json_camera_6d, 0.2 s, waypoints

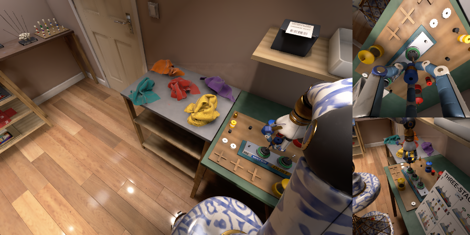R 392 99 597, 1 63 78, 33 -74 59, 20, tips 0 -18 146, 16 9 146, -16 9 146. Base. Camera 682, 0 -63 -78
{"arm": {"position": [0.392, 0.099, 0.597], "rotation": [-0.946, -0.249, 0.210, 0.325, -0.736, 0.594], "gripper": 0.020, "thumb": [0.000, -0.018, 0.146], "index": [0.016, 0.009, 0.146], "middle": [-0.016, 0.009, 0.146]}, "base": [0.000, 0.000, 0.000]}

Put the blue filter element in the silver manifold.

{"arm": {"position": [0.389, 0.096, 0.602], "rotation": [-0.946, -0.251, 0.205, 0.324, -0.739, 0.590], "gripper": 0.005, "thumb": [0.000, -0.009, 0.142], "index": [0.003, 0.002, 0.140], "middle": [-0.003, 0.002, 0.140]}, "base": [0.000, 0.000, 0.000]}
